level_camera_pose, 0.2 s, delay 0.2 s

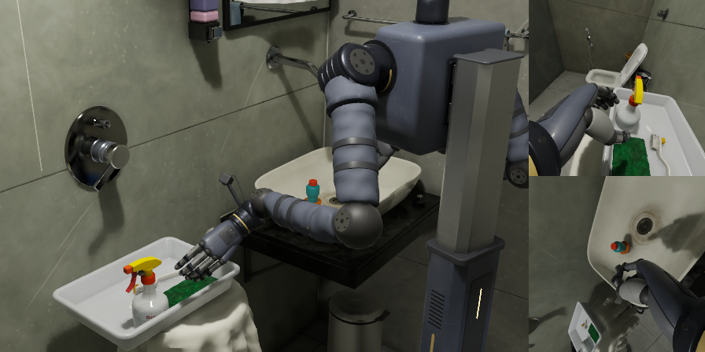R 240 661 1741, -93 20 -31, -7 73 68, 0, tips 33 78 94, 28 107 124, 5 40 64, -10 38 58, -22 37 55. L -178 740 1295, -71 69 17, 29 6 96, 60, tips 15 -10 125, 21 -83 125, 4 -86 125, -12 -85 122, -28 -85 109. Base. Camera 1622, 0 38 93, 100 0 0
R560665685407520469493573568000t500500500i500500500m500500500r500500500l500500500 L455685574429569517529506596060t500500500i500500500m500500500r500500500l500500500 B500500500

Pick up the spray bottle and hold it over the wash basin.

R560665685407521469493573568000i501504498 L450691564427567510514501599051t500495500i500504500m500504500r499504500l500502500
